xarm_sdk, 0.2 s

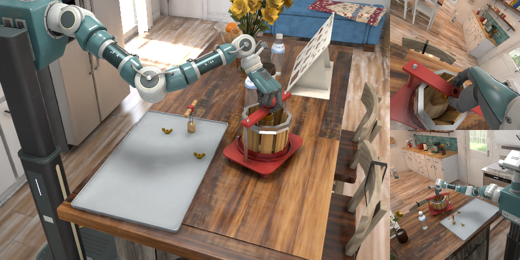R 164 -810 203, 0 -1 -100, -33 -95 0, 24, tips 15 27 124, 24 65 125, 6 65 124, -10 43 56, -22 42 51. Base. Camera -1012 -1026 904, 77 32 -56, 37 -93 -2
arm.set_servo_cartesian([163.7, -810.3, 203.4, 179.7, -0.2, -19.1])
arm.set_gripper_position(209)
arm.move_thumb(14.6, 26.7, 123.7)
arm.move_index(23.5, 65.2, 125.3)
arm.move_middle(6.3, 65.4, 124.3)
arm.move_ring(-9.7, 42.8, 56.2)
arm.move_little(-21.8, 41.6, 50.9)
base.move(0.0, 0.0, 0.0)

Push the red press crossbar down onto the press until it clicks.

arm.set_servo_cartesian([162.9, -809.7, 199.0, 180.2, 0.4, -19.2])
arm.set_gripper_position(77)
arm.move_thumb(18.6, 60.4, 110.1)
arm.move_index(21.2, 47.3, 119.3)
arm.move_middle(5.4, 48.7, 117.1)
arm.move_ring(-9.9, 42.3, 56.5)
arm.move_little(-21.4, 41.6, 50.9)
